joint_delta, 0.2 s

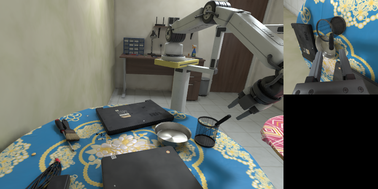R joints -59 72 49 -2 96 77, 376 429 190, -28 -53 -80, 21 78 -59, 32. Camera 924 524 401, -69 -64 -34, -69 72 4

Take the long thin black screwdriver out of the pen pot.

R500501509501493273500
